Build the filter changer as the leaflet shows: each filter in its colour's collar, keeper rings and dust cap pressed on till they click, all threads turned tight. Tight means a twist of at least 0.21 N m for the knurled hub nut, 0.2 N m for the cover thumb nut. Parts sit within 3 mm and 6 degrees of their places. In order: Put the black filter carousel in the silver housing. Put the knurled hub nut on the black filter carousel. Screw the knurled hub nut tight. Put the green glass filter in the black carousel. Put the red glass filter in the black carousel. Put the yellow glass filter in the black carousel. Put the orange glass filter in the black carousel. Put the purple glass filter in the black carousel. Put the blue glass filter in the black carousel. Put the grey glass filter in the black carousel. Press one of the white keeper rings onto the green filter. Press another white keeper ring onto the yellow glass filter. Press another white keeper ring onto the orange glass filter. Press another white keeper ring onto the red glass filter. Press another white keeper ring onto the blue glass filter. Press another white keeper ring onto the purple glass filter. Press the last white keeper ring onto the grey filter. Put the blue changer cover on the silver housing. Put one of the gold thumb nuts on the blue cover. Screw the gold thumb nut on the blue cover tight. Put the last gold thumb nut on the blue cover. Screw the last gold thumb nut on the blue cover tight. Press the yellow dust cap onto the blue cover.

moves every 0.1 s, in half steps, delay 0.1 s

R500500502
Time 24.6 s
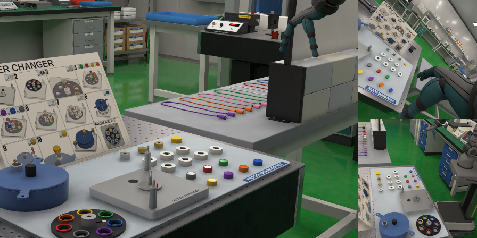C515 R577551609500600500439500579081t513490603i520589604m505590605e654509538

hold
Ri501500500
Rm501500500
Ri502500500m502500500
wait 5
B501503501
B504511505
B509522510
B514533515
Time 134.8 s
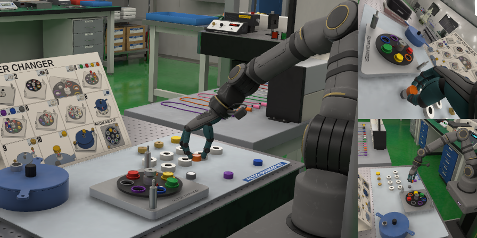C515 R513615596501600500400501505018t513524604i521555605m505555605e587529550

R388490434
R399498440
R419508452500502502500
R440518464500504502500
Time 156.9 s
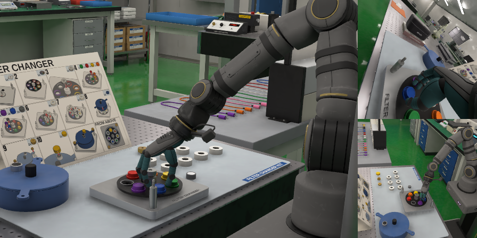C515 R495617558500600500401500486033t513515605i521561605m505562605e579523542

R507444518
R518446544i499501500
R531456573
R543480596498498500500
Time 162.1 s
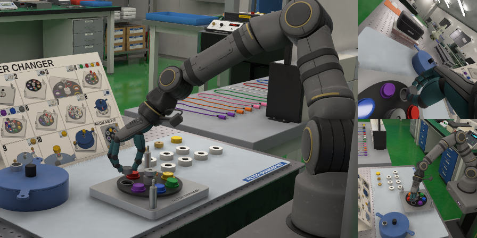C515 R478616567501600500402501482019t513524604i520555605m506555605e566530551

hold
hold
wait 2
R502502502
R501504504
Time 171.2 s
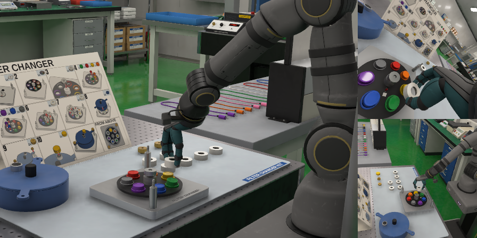C515 R503612571500600500463500593031t513517605i520561605m506561606e566515515

R498524479500516500500
R500516492500510500500
hold
hold
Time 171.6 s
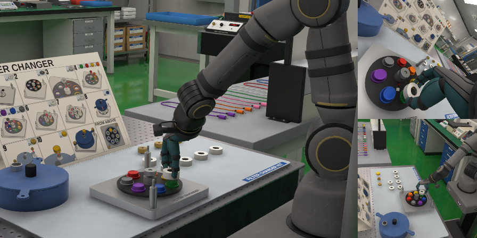C515 R503615567501600500472500596031t513517605i520561605m506561606e564515515

R500500502
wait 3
R500500502
hold
hold
R504502503
R506506503
R506512503
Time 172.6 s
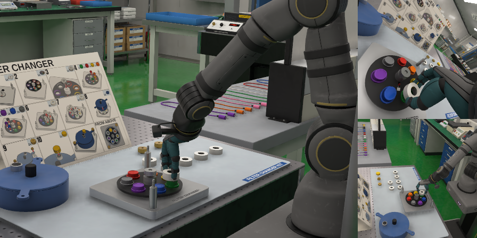C515 R503616567501600500472500596031t513517605i520561605m506561606e563515515

R502516500
R500518500498500500500
R500518500
R502516502
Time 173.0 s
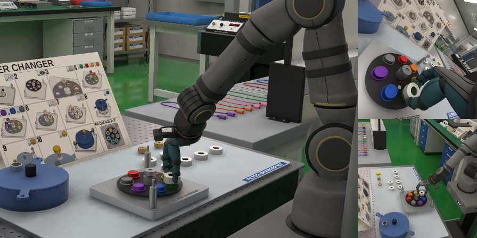C515 R503618567501600500472500596031t513517605i520561605m506561606e561516516

R502512502
hold
hold
hold
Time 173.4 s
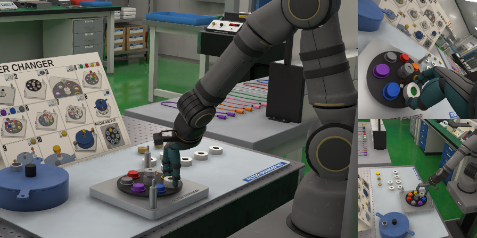C515 R504620567501600500472501596031t513516605i520561605m506560605e560516516

R500508502t501521494i499491498m499491496
R500514502t502533488i499485496m499485494
R500518502t503537485i498482495m499483493
R500522502t504537484i498482495
R500524502
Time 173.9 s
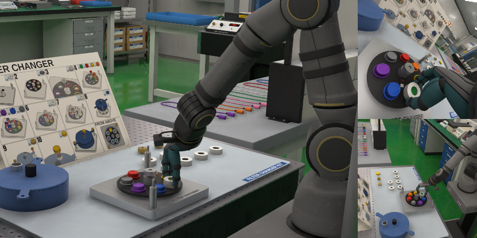C515 R504621567500600500472500596029t513517604i520560605m505559604e559516516

R500526502i498482495
Rt504537485
hold
R500516502
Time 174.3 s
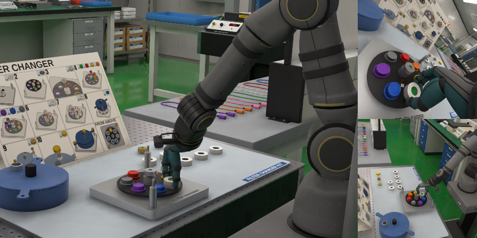C515 R504621567500600501472499596029t512517604i520559605m505558604e559516516

R502508502
R500500502
R500494502
hold
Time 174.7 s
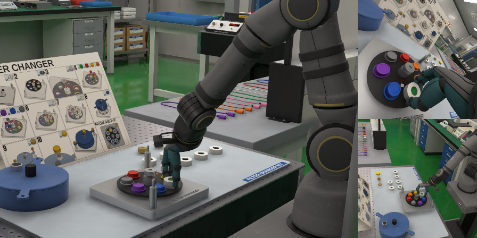C515 R504621567500600500473500596029t512517604i520559605m505558604e560516516

R500496502
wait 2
R500500502t503529490i498486496m500487495
R500502502t501510498i499495499m500495499
Rt500499500i500501500m500501500
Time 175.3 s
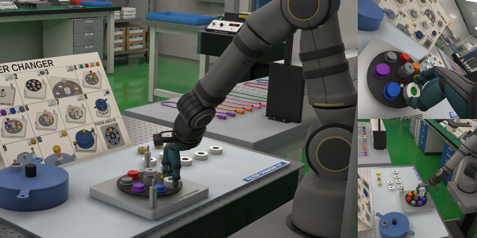C515 R504620567501600500472500596029t513517604i520560605m505559605e560516516

R500500502t500499500m500501500
R500498502t500499500i500502500m500502500
R500496502t500499500i500503500m500502500
R500492502t500495499i500506500m500506500
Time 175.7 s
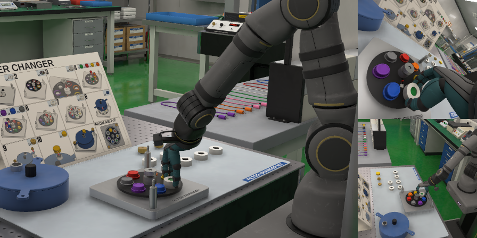C515 R503620567501600500472501596035t513514604i520562605m505561605e560516516

R502488502t500494499i500506500m500507500
R501478504t500497500i500503500m500505500
R504472509i500502500m500503500
R509472528500504500500i500502500m500502500
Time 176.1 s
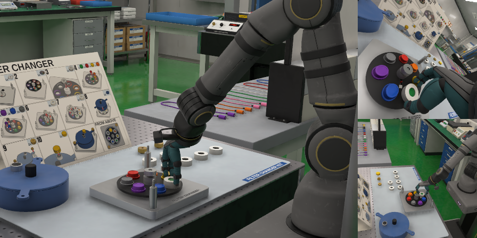C515 R504618567501600500472501596045t512509604i520567605m505567605e563516515

R519478552500508500500
R527486582500512500500
R535494604500512500500
R541498618500512500500
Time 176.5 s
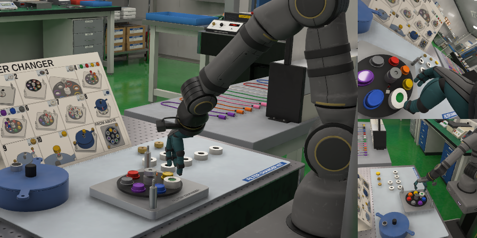C515 R507614576501600499477501597046t512510604i520569605m505569605e563516517

R542502622500512500500
R544502624502512500500
R542504624502512500500
R542504624502512500500
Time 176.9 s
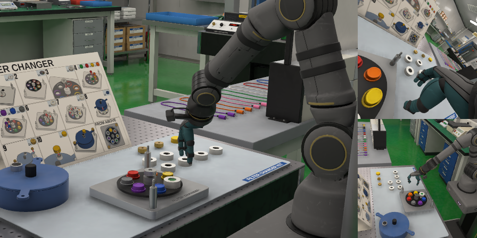C515 R514615597501600499484501599046t512510604i520569605m505569605e558518525

R542506622502512500500e487526571
R544506622502512500500
R544506622500512500500
R542508622500512500500
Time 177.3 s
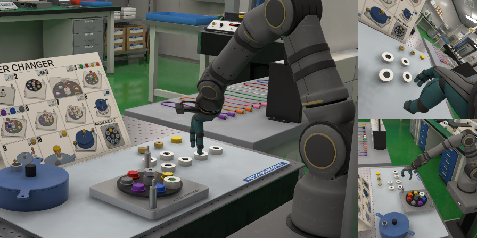C515 R521616618501600499491501600046t512510604i520569605m505569605e556523537

R542508622502512500500
R543510620502512500500
R541508618502512500500
R536510602502512500500
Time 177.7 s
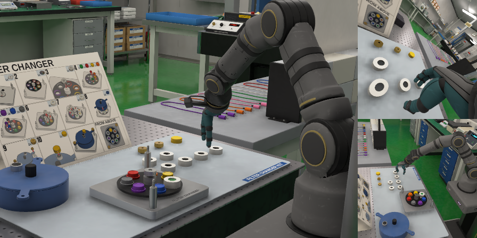C515 R529617638501600499498501600046t512510604i520569605m505569605e557532551

R527508582502512500500
R518510558502510500500
R513508539502508500500
R508506522
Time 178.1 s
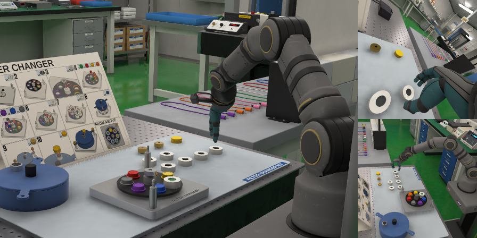C515 R533619652501600499504501600046t512510604i520569605m505569605e558540559

hold
hold
hold
hold
hold
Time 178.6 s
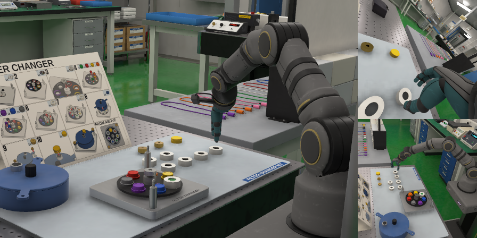C515 R534620654500600500506500600046t512510604i520569605m505569605e558541559

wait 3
R500516498
R501532496500502500500
R501544496
R498540498t500503500i500497500m500498500
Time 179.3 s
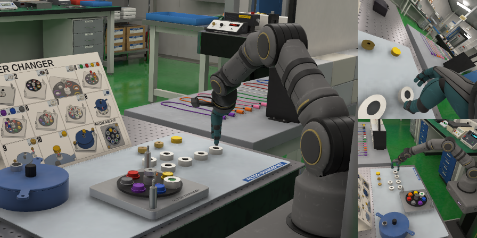C515 R534624653500600500507500600046t512510604i520569605m505569605e557542560

R500530500t500506500i500495500m500495500
R500520500
R500510500t500505500i500495500m500495500
Rt500504500i500495500m500496500
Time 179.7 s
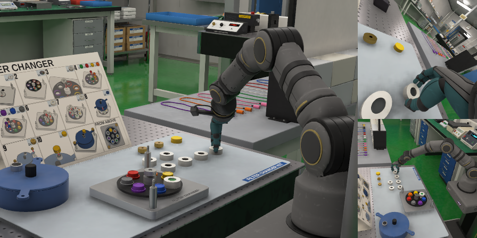C515 R534628653500600500507500600036t513515604i520564605m505564605e556544561

Rt500504500i500495500m500496500
R500500500t500499500i499500500m500500501
Rt501504500i499499500m500499500
Rt501509498i499497499m500497499
Rt501511498i500495499m500495498
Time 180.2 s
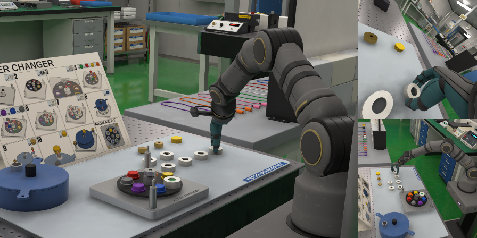C515 R534628653500600500507500600033t513516605i520562605m505562605e556544561

R500496500
R500482498t500511498i499493499m500494498
R497468493
R490458478500504500500i499494499m500495499
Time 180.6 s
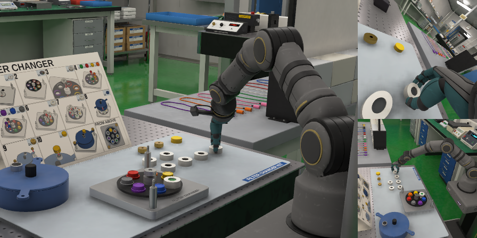C515 R534626653500600500507500600032t512517604i520561605m505561605e556543560

R480456456500508500500t501511498
R466458422500512500500
R454464396498514500500
R447470380498514500500e473442414
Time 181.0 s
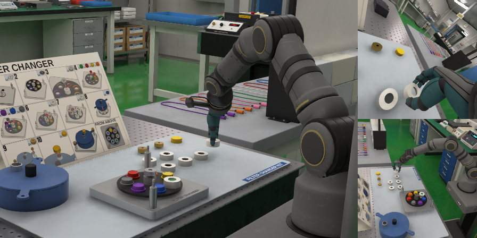C515 R529619642500600500512500599032t512517604i520561605m505561605e552534551

R444478374498514500500
R445486372500514500500
R445490372500514500500
R445494372498514500500
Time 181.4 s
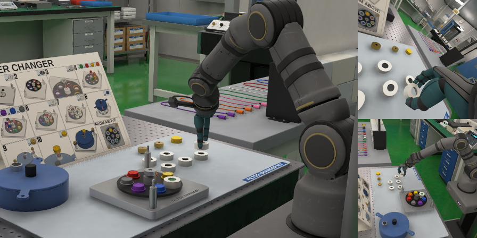C515 R520616621500600500520500598032t512517604i520561605m505561605e549526536

R445494372498514500500
R443496371498512500500
R443496371498512500500
R448498378498512500500
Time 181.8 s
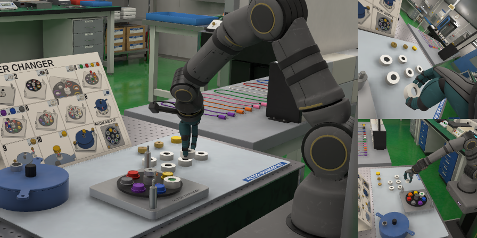C515 R510615599499600500528500596032t512517604i520561605m505561605e548522525

R452498389498514498500
R460500411498514500500
R468502431498512500500
R480504454500510500500
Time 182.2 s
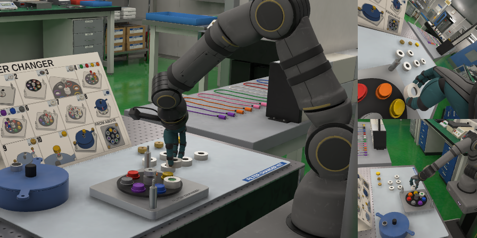C515 R503615582500600500535500594032t512517604i520561605m505561605e548521519

R486506467500508500500
R493504482
hold
R500500500
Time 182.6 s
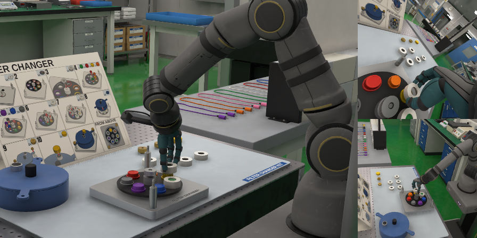C515 R501615578500600500539500592032t512517604i520561605m505561605e547522518

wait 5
R502500502
hold
hold
R500502502
R500506502
R500512502
R500516500
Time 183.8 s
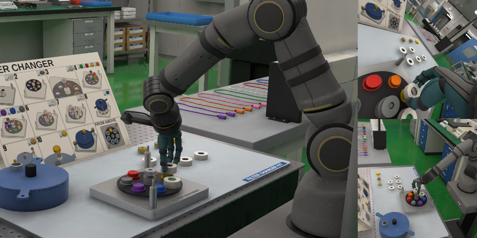C515 R501616578500600500539500592032t512517604i520561605m505561605e546522518

R500518500
R500516500
R500514502
R500510502
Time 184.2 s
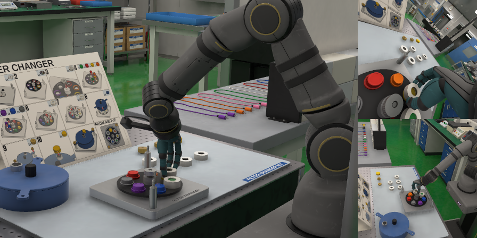C515 R501619578500600500539500592032t512517604i520561605m505561605e544523519

hold
R502502502
hold
hold
R502506502t502515497i500493499m499493498
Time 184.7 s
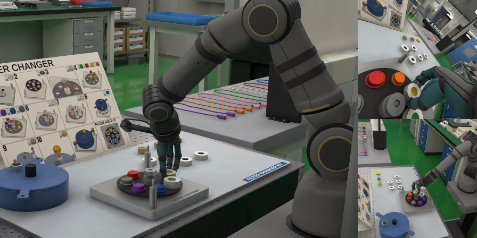C515 R501620578500600500538500592031t512517604i520561605m505561605e544523519

R502512502t503526492i499488497m499488496
R502518502t504536486i498482495m499483494
R502520502t504537485m500484494
R502522502i498482495m500484494
R502524502
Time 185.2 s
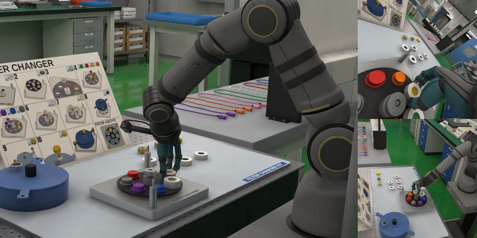C515 R501621578499600500538500592029t512518604i520560605m505559604e543523519

Ri497482495
R502520502498500498500
R502514502
R502504502
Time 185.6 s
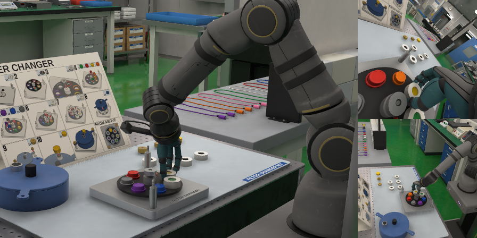C515 R501621578499600500538500592029t512517604i520559605m504559604e543524519

R502498502
R502492502
hold
R502494502
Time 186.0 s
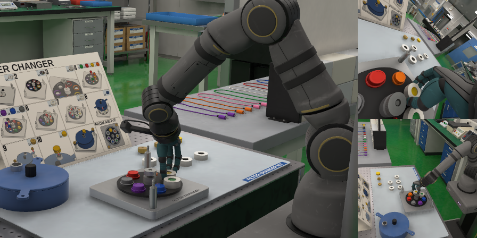C515 R501620578500600500538500592029t512517604i520560605m504559604e544523519

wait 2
R502498502t502520495i499491498m500492497
R502500502t500501500i500499500m500499500
Rt500499500i500501500m500501500
R502498502t500499500i500502500m500502500
Rt500499500i500503500m500502500
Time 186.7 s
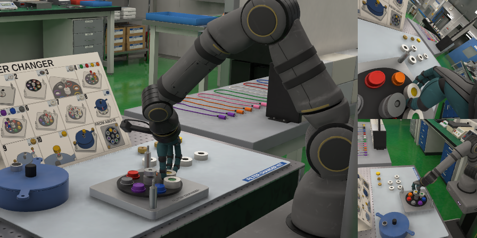C515 R501620578500600500539500592034t512514605i520561605m504561605e544523519

R502494500t500499500i500503500m500503500
R502492500t500494499i500506500m500507500
R500486502i500504500m501505500
R499478504t501497500
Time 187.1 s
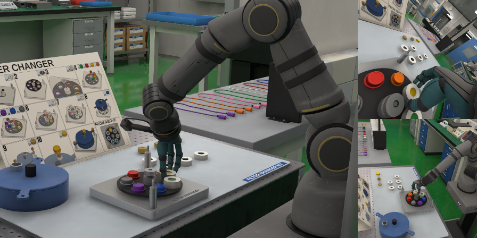C515 R501619578500600500539500592044t512510604i520566605m505566605e545523519

R498470510500498500500i500502500m501502500
R501472529500492500500i500502500
R500478555500486500500
R498488587500480500500
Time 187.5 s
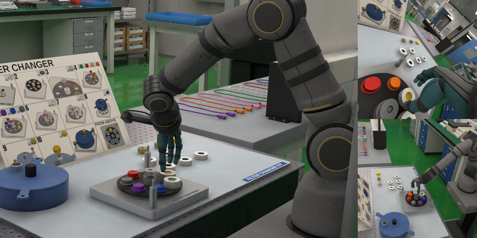C515 R501614582500600500535500594046t513509605i520568605m506568605e547522519

R495496611500478500500
R495502625500478500500
R496506629500478500500
R498510630500478500500
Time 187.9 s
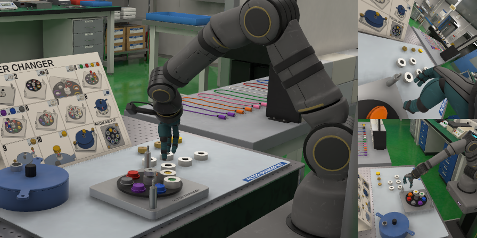C515 R500614601501600499523501597046t513509605i520568605m506568605e543526527

R498512630502476500500
R498514630502476500500
R496514628502476502500
R497514611502478502500
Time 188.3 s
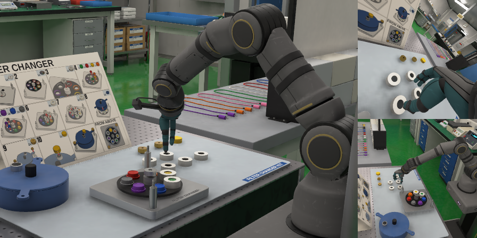C515 R500617623501600499510501600046t513509605i520568605m506568605e541534540

R498512589502478502500
R497512560502480500500
R498512542502484500500
R500510524
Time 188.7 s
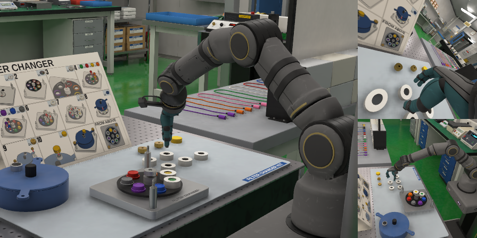C515 R500619636501600500498500600046t513509605i520568605m506568605e542540550

R500504512500496502500
hold
hold
hold
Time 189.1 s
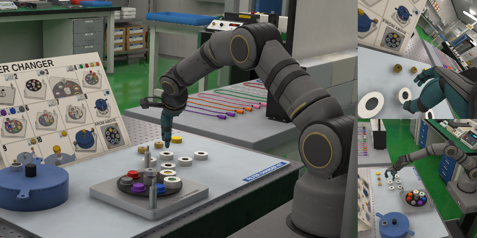C515 R499619637500600499496501600046t513509605i520568605m506568605e543541551

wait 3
R500500498
hold
hold
R500498500
hold
hold
R500516500
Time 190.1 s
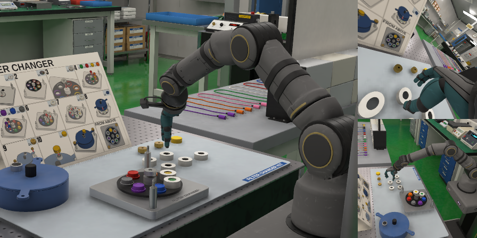C515 R499619637500600499496501600046t513509605i520568605m506568605e543541551

R500532500502498500500
R500544500
R502540500t500503500i500497500m500498501
R502532500t500505500i500495500m500496501
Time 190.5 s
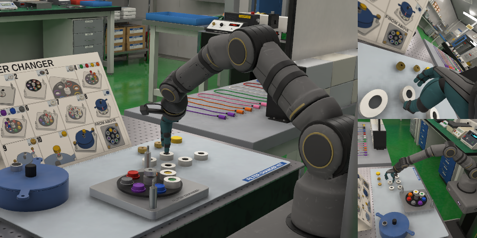C515 R499625637500600500495500600046t513510605i520568605m506568605e541543551

R500520500t500505500i500495500m500495500
R500510500t500505500i500495500m500495500
R500504500t500504500i500495500m500494500
Rt500504500i500495500m500495500
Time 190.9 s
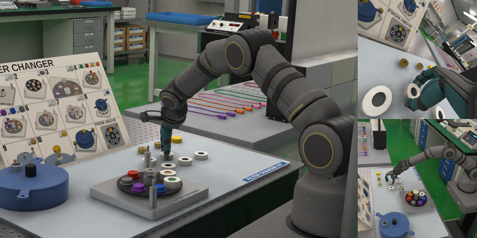C515 R499628637500600500495500600035t513515605i520562605m506563605e540544552

Rt500499500i500497500m500499500
Rt500504499m500499499
Rt500509498i499497499m500497498
R500498500t500511498m500496499
R500494500t500508499m500497499
R498482498t501508499i500496499m500496499
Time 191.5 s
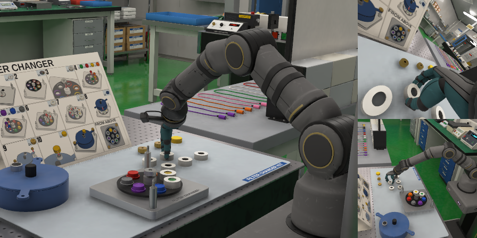C515 R499628637500600500495500600032t513516604i520561605m506562605e540544552

R500468492m500495499
R497456475500494500500
R492446454500488500500e526448470
R488436424498482500500e531432453
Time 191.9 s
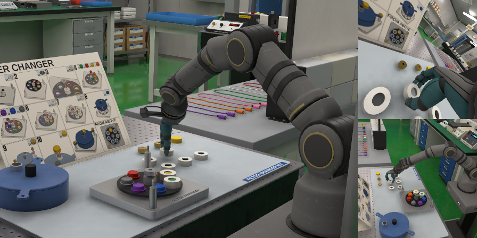C515 R499623634500600500494500600032t513516604i520560605m506561605e542539549

R484426403498482500500t500509499e536424436
R482422389498482500500t500510499i499495500e539424424
R481422383500482500500t501511498i499495499m500495499
R480426378498480500500
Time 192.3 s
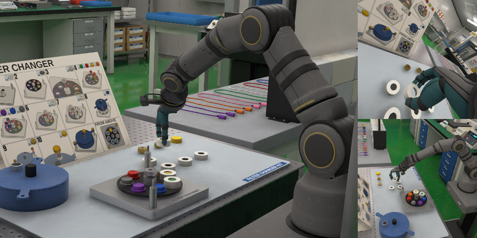C515 R496611619500600500483500599032t513516605i520560605m506561605e549526537

R478432376498480500500t501511498
R479454372498482500500m500494498
R479480372498482500500
R482524391498482500500
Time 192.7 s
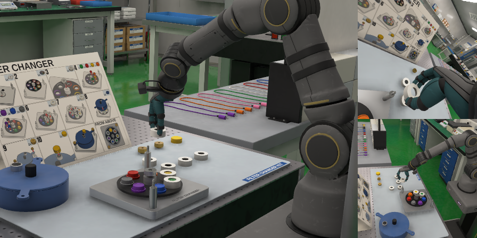C515 R493600597500600501472499596031t513516604i520560605m506561605e557518524

R485560418498480500500
R491576451498482500500
R495570475498482500500
R500552490498486500500
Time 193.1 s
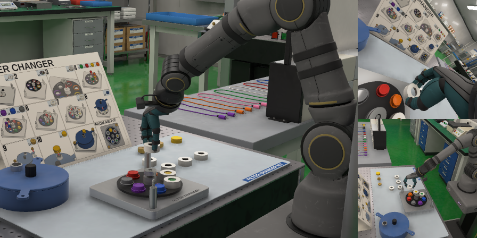C515 R490609584500600500462500592031t513516604i520560605m506561605e555518523

R501538496498488500500
R502522500
R500510500
hold
